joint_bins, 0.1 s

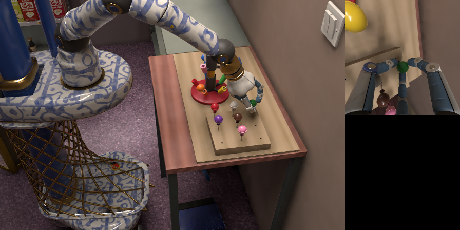R joints 45 46 35 94 -24 24 32, 645 -158 92, 46 8 -89, 73 -60 32, 26, tips 0 -21 147, 18 11 147, -18 10 147. Torso joints 543. Base. Camera 390 -1074 916, -1 73 -69, 100 -2 -4

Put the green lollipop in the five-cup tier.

128 128 128 128 128 128 128 16 128 127 128 129 128 128 128 128 128 128 128 128 128
